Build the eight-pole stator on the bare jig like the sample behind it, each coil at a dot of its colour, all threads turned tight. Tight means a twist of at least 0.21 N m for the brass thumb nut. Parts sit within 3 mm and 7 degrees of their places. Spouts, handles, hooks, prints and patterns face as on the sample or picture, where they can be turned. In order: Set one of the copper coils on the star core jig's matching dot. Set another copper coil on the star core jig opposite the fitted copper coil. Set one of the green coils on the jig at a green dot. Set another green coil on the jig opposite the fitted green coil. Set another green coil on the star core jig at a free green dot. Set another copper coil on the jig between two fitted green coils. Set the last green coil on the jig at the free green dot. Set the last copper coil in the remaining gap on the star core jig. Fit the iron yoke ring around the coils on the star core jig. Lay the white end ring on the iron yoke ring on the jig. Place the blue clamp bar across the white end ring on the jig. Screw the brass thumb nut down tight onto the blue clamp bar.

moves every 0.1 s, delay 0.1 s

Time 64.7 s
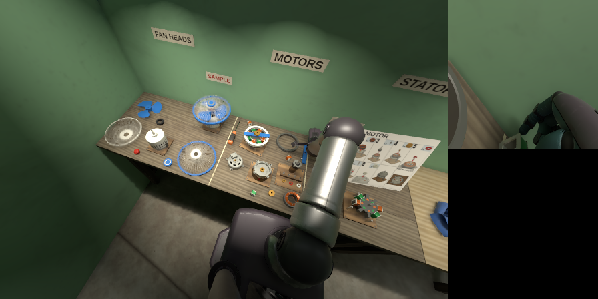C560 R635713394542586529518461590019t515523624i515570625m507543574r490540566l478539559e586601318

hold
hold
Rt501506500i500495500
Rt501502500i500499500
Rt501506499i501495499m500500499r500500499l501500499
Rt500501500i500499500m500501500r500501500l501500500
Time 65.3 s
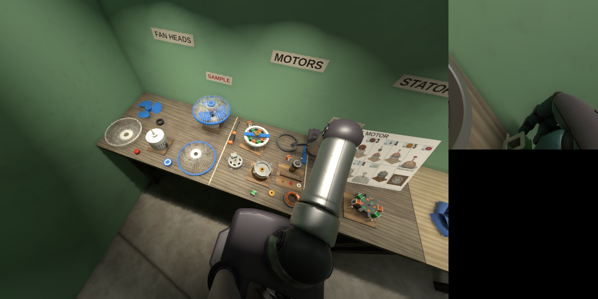C560 R635714394542586529518460590015t515526624i515568625m507543574r490540566l478539559e586602318

Rt500506499i500494499m500500499r500500499l501500499
Rt501510498i501490498m500500497r500500497l500500497
R500498499t501512497i501488497
R500492499t501512497m500500497r500500497l501500497
R500485498t501512497m500500497r500500497l501501498
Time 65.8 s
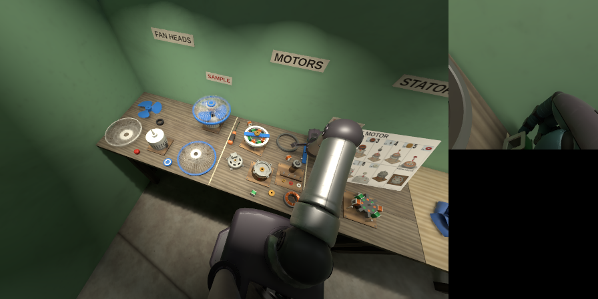C560 R635714394542586529518460590012t515528624i516565625m507543571r490540563l479539557e586602318

R498478495i502489497m500500497l501501498
R497475491m500500497r500500497l500500498
R496474488
R496474487m500500497r500501497l500500498
R496477488
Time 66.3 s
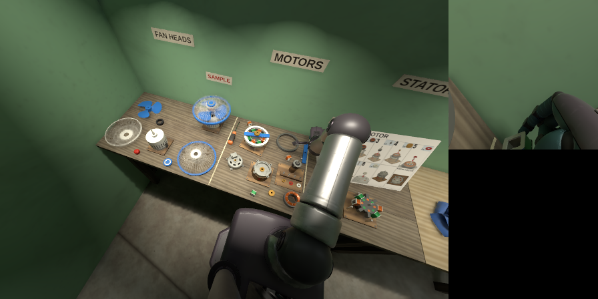C560 R634706392542586530518460590011t515528624i516565625m507544567r490540559l479540553e586594316

R496481490
R498488493m500501498r500501499l500501499
R499494496
hold
Rt501512497m500501499r499501499l500501499
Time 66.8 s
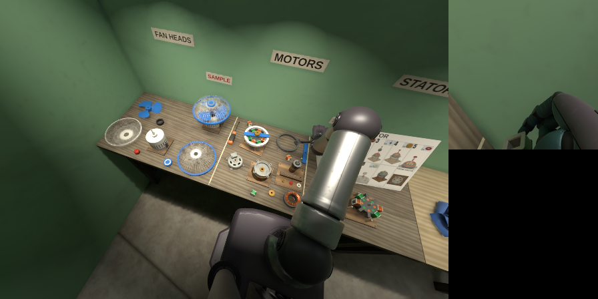C560 R633699388542586529518460590012t515528624i516565625m507544563r490541557l478541551e585587314

hold
hold
R491495490500497500500
R482490479500495500500
R473485464499492500500e504472484
R470483452499489500500
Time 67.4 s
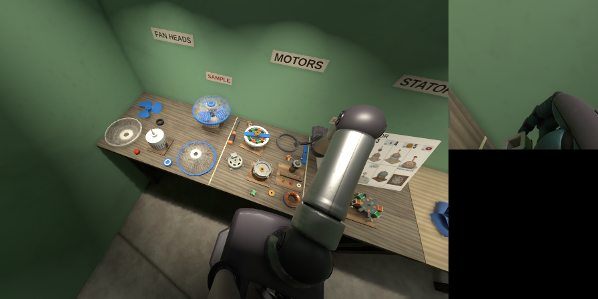C560 R630697384541586531514461591012t515528624i516565625m507545563r490542556l478542551e585584313

R473483444498488500500
R479484438498487500500
R487486434498487501500
R495488432498487501500
R503490431498487501500
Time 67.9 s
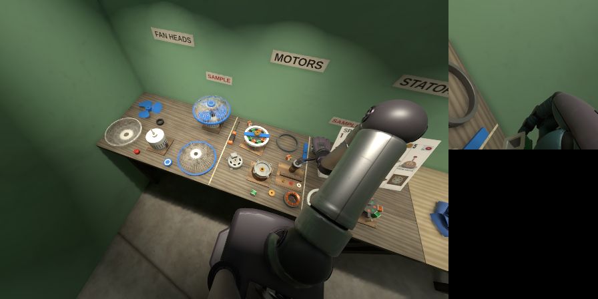C560 R620690361536586535498463593012t515528624i516565625m507545563r490542556l478542551e589571303

R509492431498487501500
R516494431498487500500
R520496432498487500500
R523498433498487500500
R524500434498487501500
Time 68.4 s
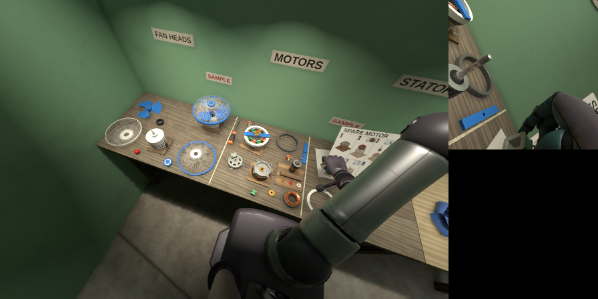C560 R625687333529587539481465592012t515528624i516565625m507545563r490542556l478542551e598565289

R526501434498487500500
R527502435498487500500
R529504436498487500500
R530505437498487500500
R532508438498489500500
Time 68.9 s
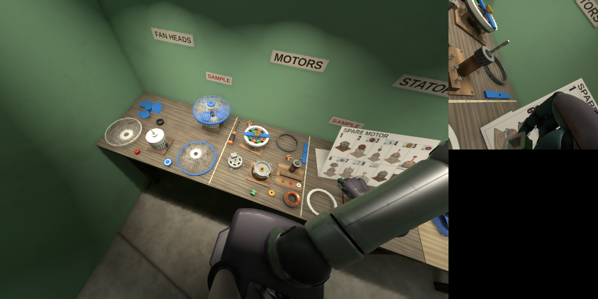C560 R636688306522588542464467587012t515528624i516565625m507545563r490542556l478542551e609569277

R532511441499491500500
R531519447
R528526455
R519532471
R509532485
